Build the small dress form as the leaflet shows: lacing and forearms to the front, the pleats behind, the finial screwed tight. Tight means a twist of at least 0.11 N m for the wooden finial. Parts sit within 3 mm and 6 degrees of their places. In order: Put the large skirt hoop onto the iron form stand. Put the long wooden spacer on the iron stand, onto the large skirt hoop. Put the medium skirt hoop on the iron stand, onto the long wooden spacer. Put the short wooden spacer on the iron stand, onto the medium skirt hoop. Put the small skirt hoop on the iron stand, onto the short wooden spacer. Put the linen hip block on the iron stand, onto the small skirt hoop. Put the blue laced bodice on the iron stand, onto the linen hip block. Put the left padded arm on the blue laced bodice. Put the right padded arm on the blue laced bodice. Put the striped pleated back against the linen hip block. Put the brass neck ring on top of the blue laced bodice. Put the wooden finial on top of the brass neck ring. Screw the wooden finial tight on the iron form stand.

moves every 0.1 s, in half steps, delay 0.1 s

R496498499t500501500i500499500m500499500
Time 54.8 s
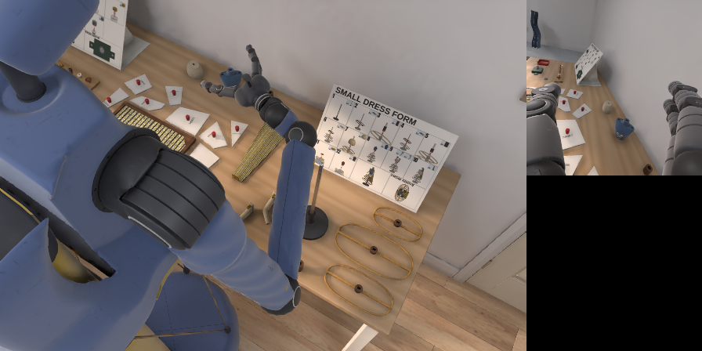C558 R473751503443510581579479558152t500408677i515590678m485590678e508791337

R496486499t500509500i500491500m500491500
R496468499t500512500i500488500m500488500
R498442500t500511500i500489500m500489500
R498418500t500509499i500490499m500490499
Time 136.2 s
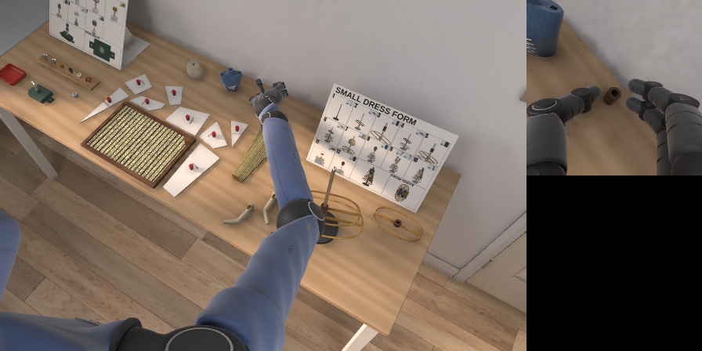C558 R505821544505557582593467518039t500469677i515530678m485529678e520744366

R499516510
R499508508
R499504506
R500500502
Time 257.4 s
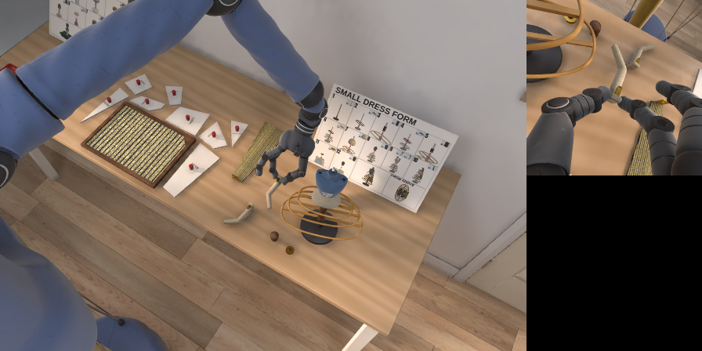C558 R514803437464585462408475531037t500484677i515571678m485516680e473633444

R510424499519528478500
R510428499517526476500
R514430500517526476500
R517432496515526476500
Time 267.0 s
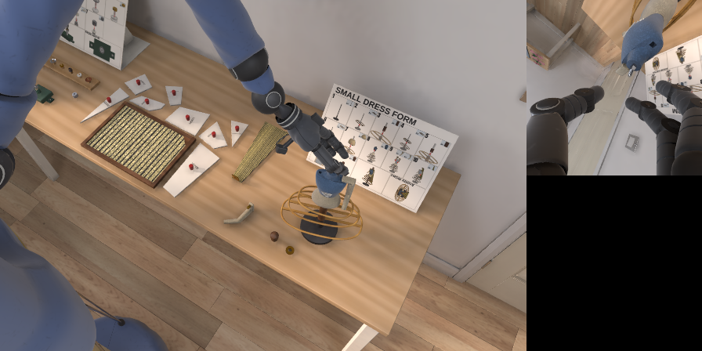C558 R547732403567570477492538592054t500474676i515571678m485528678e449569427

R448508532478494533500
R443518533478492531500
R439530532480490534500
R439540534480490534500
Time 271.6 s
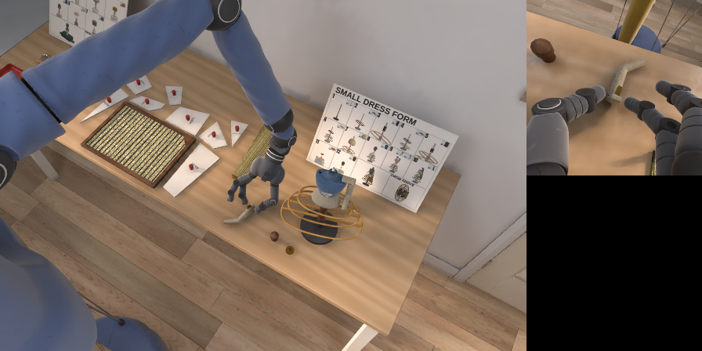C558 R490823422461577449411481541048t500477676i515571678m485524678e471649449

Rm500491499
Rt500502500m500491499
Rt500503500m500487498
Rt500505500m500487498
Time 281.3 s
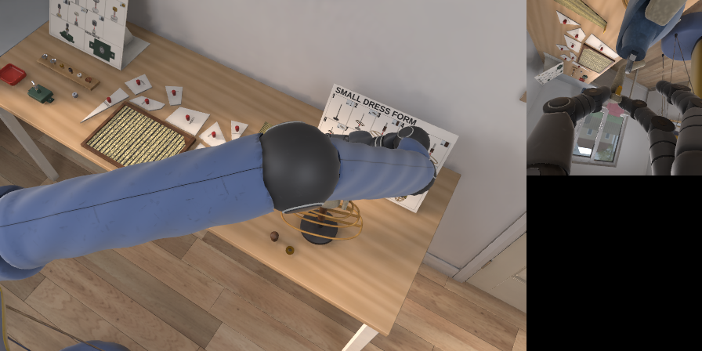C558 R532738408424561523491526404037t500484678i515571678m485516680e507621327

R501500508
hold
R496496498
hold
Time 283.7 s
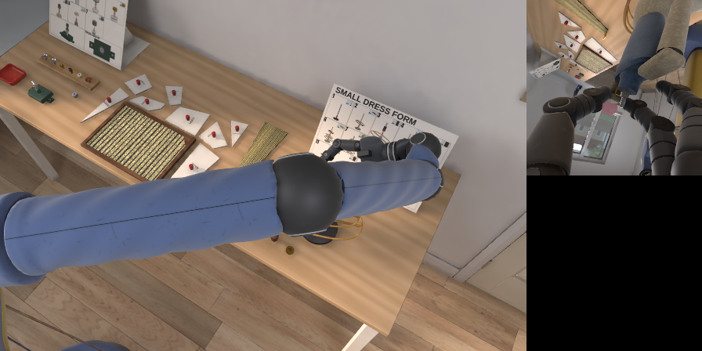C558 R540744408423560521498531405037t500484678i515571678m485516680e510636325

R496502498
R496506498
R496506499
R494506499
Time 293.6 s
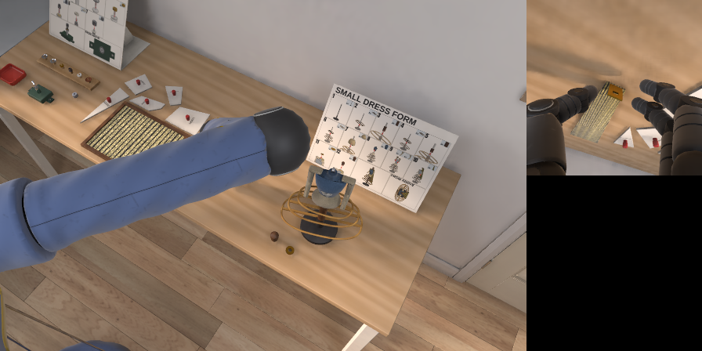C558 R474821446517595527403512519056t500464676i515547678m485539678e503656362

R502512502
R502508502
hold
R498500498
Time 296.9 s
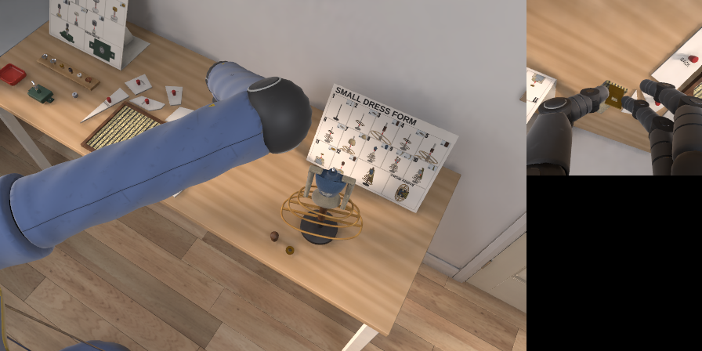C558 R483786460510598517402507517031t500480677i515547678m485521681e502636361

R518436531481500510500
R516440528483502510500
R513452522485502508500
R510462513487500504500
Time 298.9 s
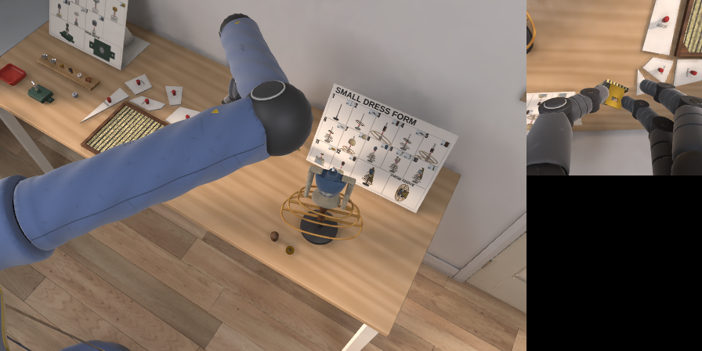C558 R487766467501600508421496561031t500480677i515547678m485521681e502638361

R501484494507538505500
R501486494509536505500
R501484492509536505500
R501484490509536507500
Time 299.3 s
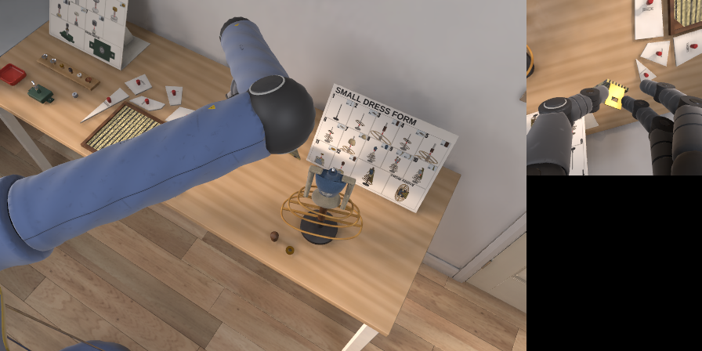C558 R488764466501599513441490580031t500480677i515547678m485521681e502632357

R503484490509538507500
R504486488511536509500
R504486488511536509500
R506484489511536511500
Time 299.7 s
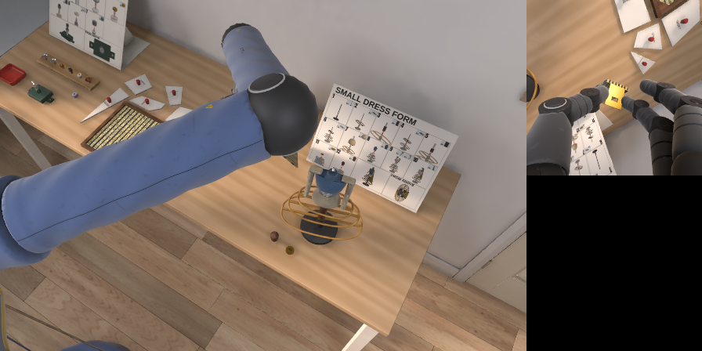C558 R489762464499598520465481592031t500480677i515547678m485521681e502626352

R506484489511536511500
R507484489513534512500
R506484487512534514500
R510484485512534514500
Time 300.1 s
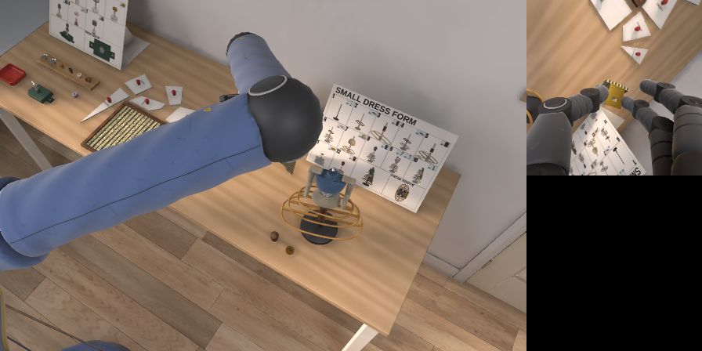C558 R490759463497596528491472596031t500481677i515547678m485521681e503620346

R510484485512534516500
R510484485514532516500
R512484483516532518500
R513484479516532518500
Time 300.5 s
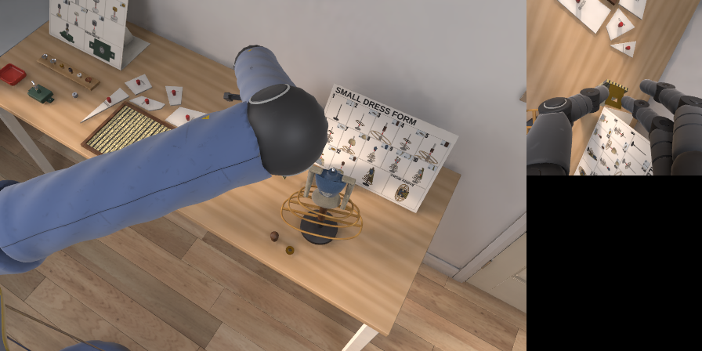C558 R493757461495593537518464592031t500481677i515547678m485521681e503616338

R517484480516530518500
R517484478516528518500
R519482476518528520500
R519482474520528521500
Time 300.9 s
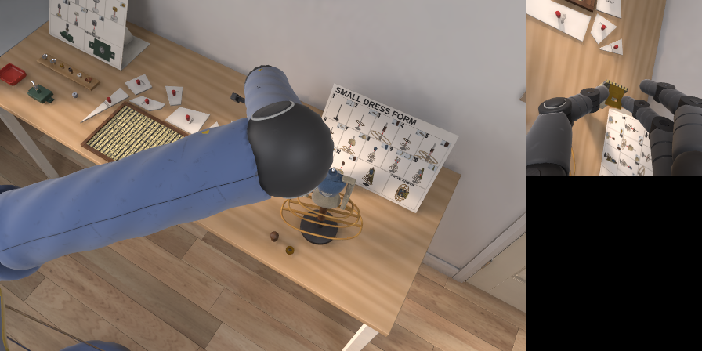C558 R496754457492587548542459581031t500481677i515547678m485521681e504613328

R524480473522528519500
R526480471522526517500
R531478466524526517500
R533478462526526516500
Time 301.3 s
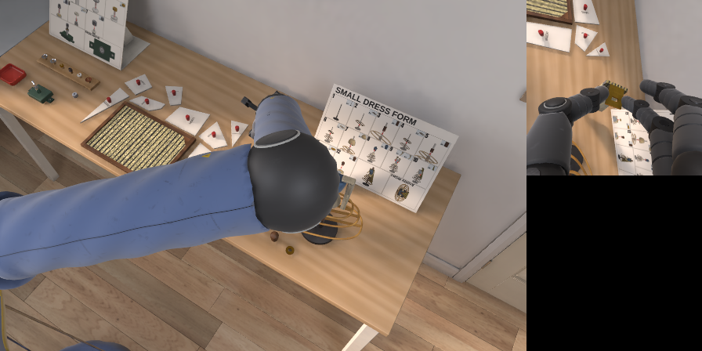C558 R502750452492578562562455564031t500481677i515547678m485521681e504611315

R538476458529526512500
R542474455529524510500
R547470452529524506500
R553468448530526502500
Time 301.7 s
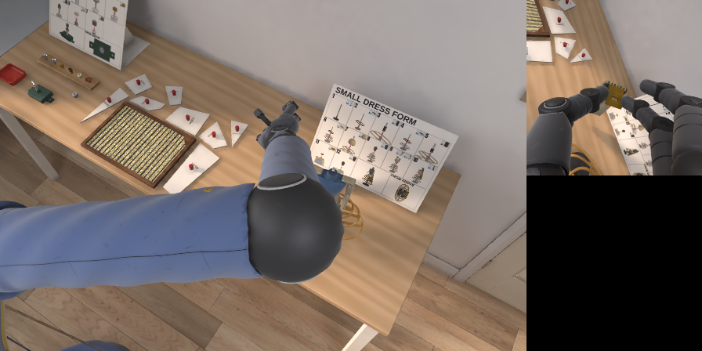C558 R510745444499564577576450542031t500481677i515547678m485521681e504612301

R560464443530528500500
R565460438528528500500
R571458435524530501500
R573460433522530505500
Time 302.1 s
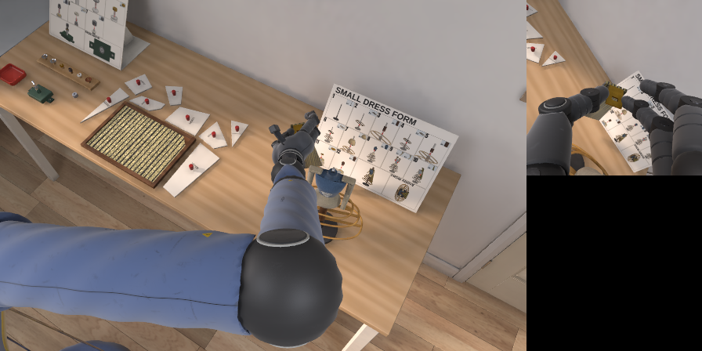C558 R524738432515547587582445516031t500481677i515547678m485521681e503614285

R575464433519530509500
R575470435517530512500
R570480443516526514500
R561490449514522514500
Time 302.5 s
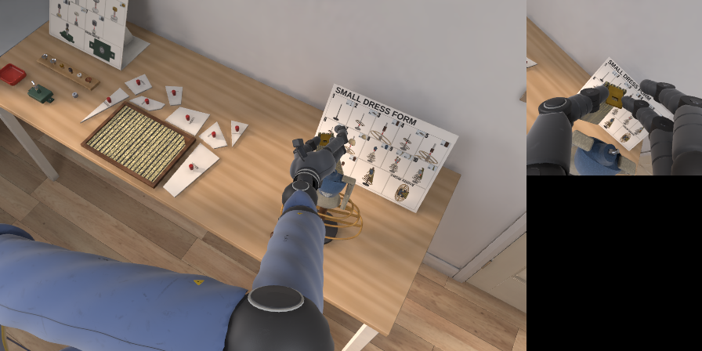C558 R540731418531538587587451491031t500481677i515547678m485521681e499616270

R548494460513518510500
R534498472509514507500
R516500486
hold
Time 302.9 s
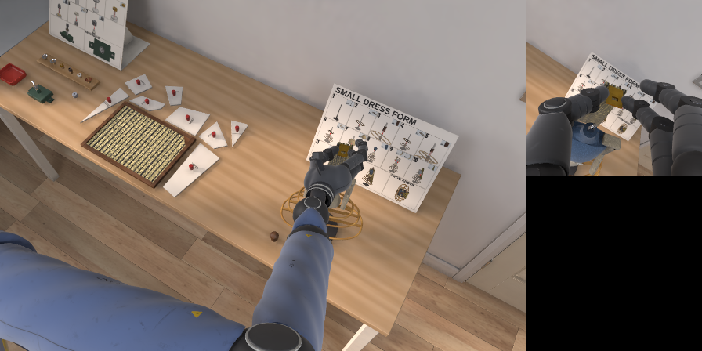C558 R550731410538533586588459477031t500481677i515547678m485521681e498621262

R498496502
hold
hold
hold
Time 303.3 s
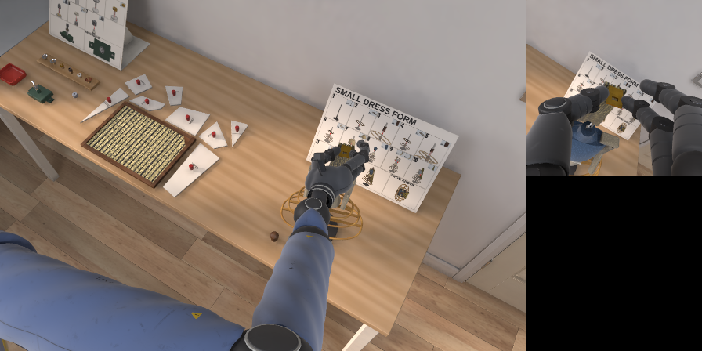C558 R550730410538533586588459477031t500481677i515547678m485521681e498621261

R496498503
hold
R494496503
hold
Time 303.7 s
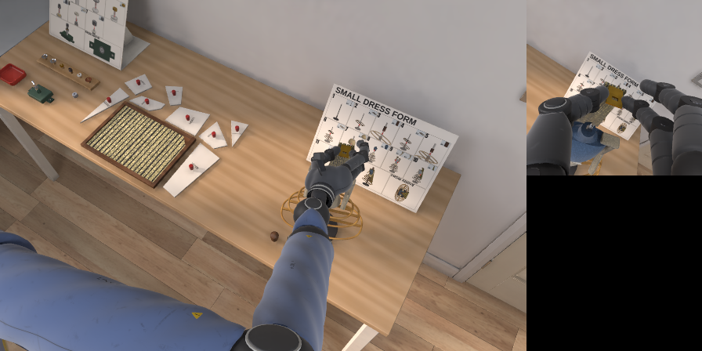C558 R550730410538533586588459477031t500481677i515547678m485521681e498621262

R496496501
hold
R494500497
R485508490502500500500
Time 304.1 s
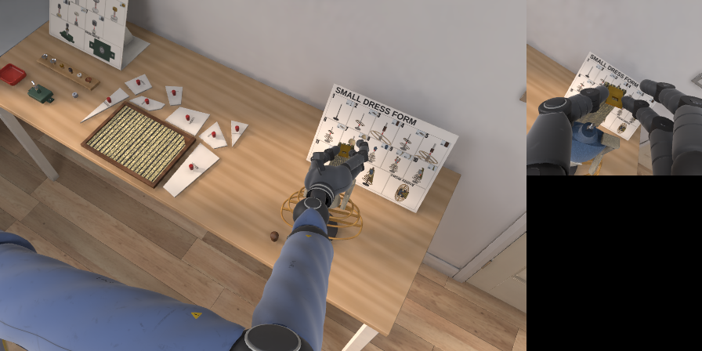C558 R550730410538533586588458477031t500481677i515547678m485521681e498621262

R478512481504500501500
R475516479
R477514479504502502500
R480516483e504518499
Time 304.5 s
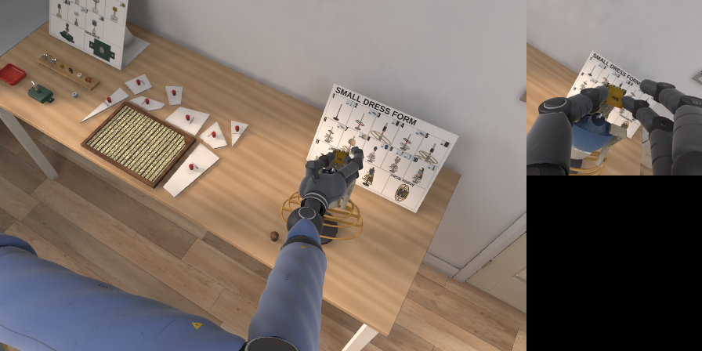C558 R546733406538532587588459476031t500481677i515547678m485521681e497623259

R485514490e507516509
R490514497
R496510501
hold
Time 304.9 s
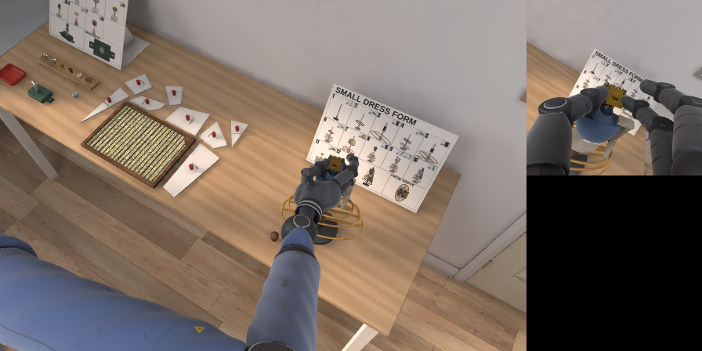C558 R544737404538531587588461475031t500481677i515547678m485521681e498625258

hold
R496496499
hold
hold
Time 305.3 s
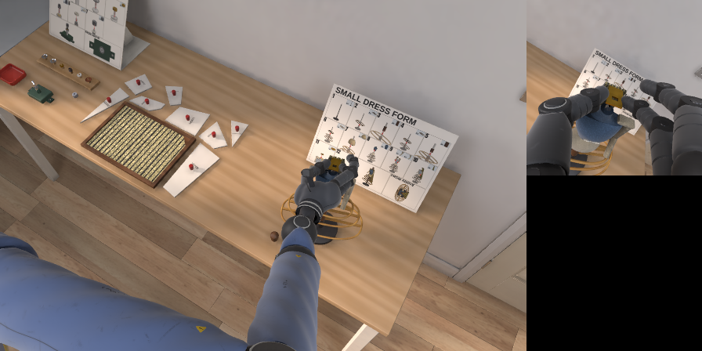C558 R544737404538531587588461475031t500481677i515547678m485521681e498626258

hold
R498502502
R498506502
R498508502
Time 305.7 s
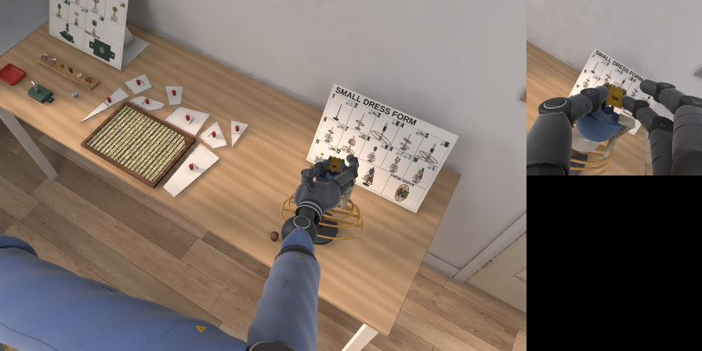C558 R544738404538532587588461475031t500481677i515547678m485521681e498626258

R496508501
R496496501
R498492502
hold
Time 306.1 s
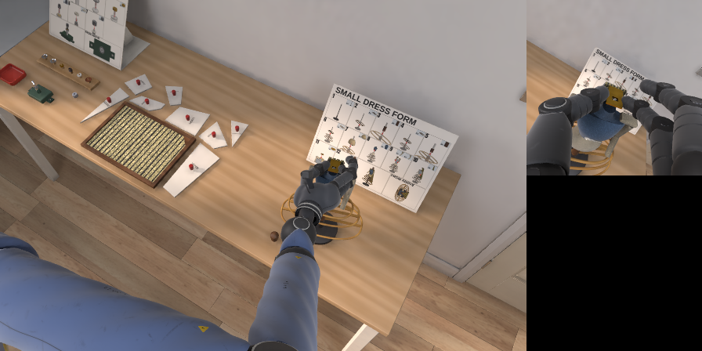C558 R544739404538531587588461475031t500481677i515547678m485521681e498627259

hold
hold
hold
hold
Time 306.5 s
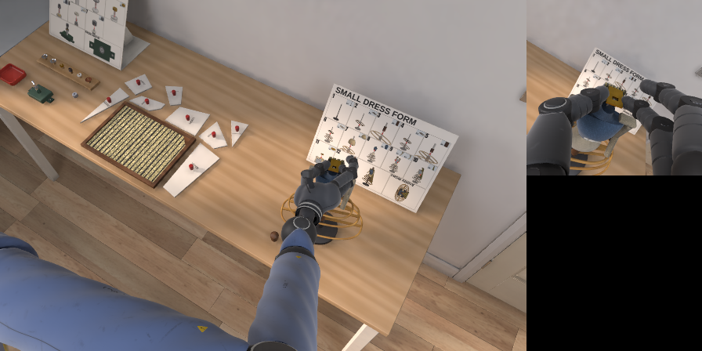C558 R544738404538531587588461475031t500481677i515547678m485521681e498627258

R498496502
R498494502
R498492502506498503500
R498492502513496506500
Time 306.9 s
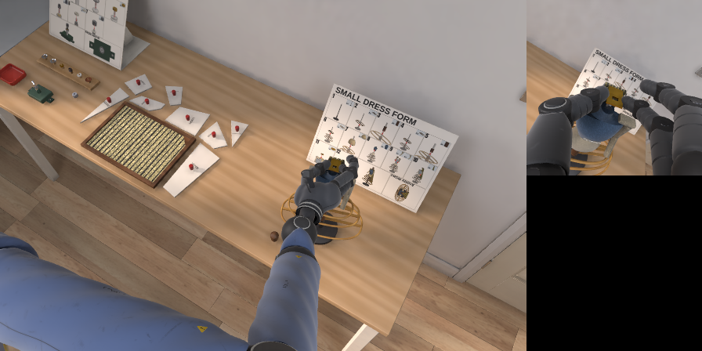C558 R544738404538531587589461475031t500481677i515547678m485521681e498627258

R498498500513496506500
R498502500
R496504501
R496504503
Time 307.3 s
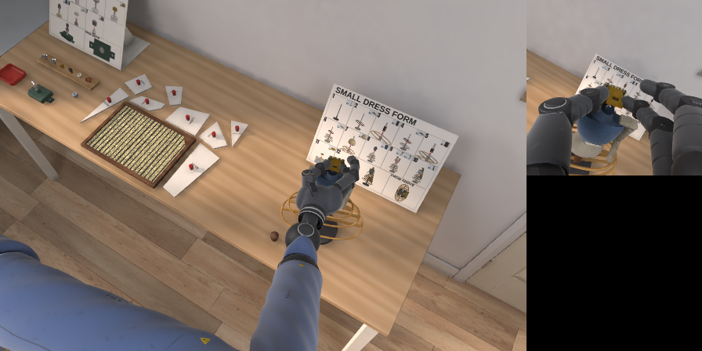C558 R544738404536526590590465474031t500481677i515547678m485521681e498631256

R496504503
R496496501
hold
hold
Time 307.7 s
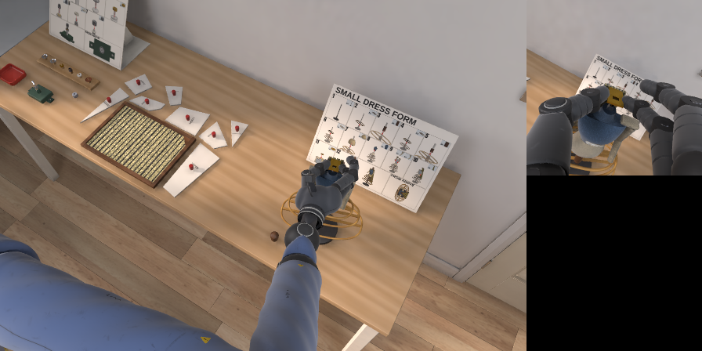C558 R544738404536526590590465474031t500481677i515547678m485522681e498632256

R498498502
hold
hold
hold
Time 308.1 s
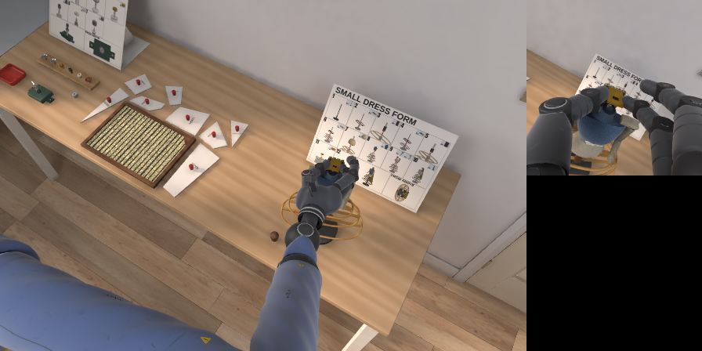C558 R544738404536526590590465474031t500481677i515547678m485522681e498632256

R496496501
R496494501
R496492499502500498500
R496492498506500499500
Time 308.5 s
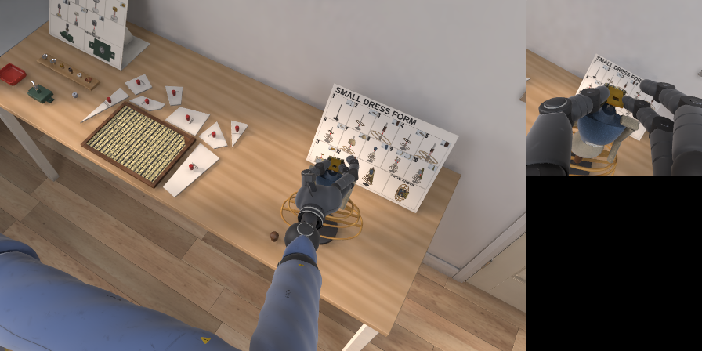C558 R544738404536526590590465474031t500481677i515547678m485522681e498631256

R495496495508502497500
R495498495508502497500
R494502497506500497500
R496502501
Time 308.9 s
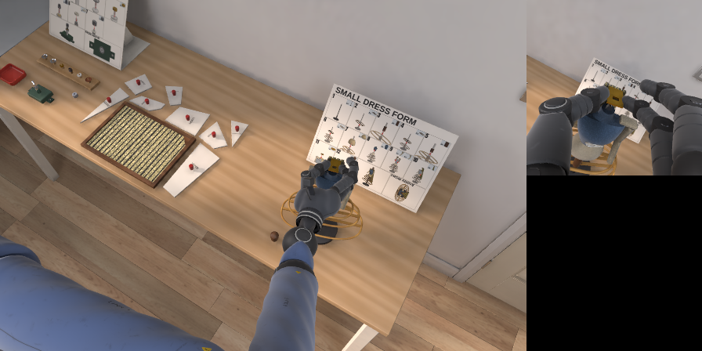C558 R544737403537521591589465472031t500481677i515547678m485522681e498635254

R496504501
R496504501
R496504501
R498504502
